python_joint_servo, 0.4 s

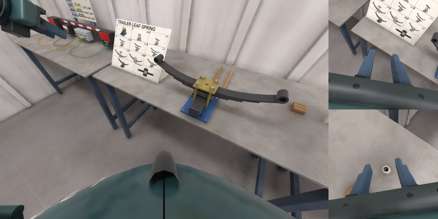R joints 77 76 -89 58 -121 57 66, 462 -756 88, 22 -57 -79, -94 -33 -2, 46. L joints 91 70 -61 107 -102 74 26, 544 335 351, 74 -14 -66, -18 -98 0, 32. Torso joints 408. Base. Head 0 48. Camera 108 0 484, 67 0 -74, 0 -100 0
right.servo_j([1.341, 1.320, -1.553, 1.006, -2.110, 0.999, 1.160])
right.gripper.move(0.046)
left.servo_j([1.583, 1.223, -1.072, 1.863, -1.789, 1.285, 0.454])
left.gripper.move(0.032)
torso.move(0.408)
base.move(0.000, 0.000, 0.000)
head.move(-0.001, 0.839)

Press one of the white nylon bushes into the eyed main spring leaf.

right.servo_j([1.250, 1.293, -1.577, 0.978, -2.113, 0.911, 1.224])
head.move(-0.002, 0.836)
